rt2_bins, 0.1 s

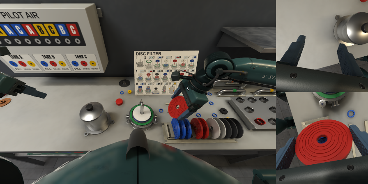R 360 -169 203, 1 26 -97, 100 0 1, 97. L 379 398 271, 38 -18 -91, -42 -91 0, 61. Base. Head 0 47. Camera 109 0 561, 68 0 -73, 0 -100 0

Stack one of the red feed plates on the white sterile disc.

0 133 141 129 151 129 128 52 128 128 128 128 128 128 115 128 128 128 128 128
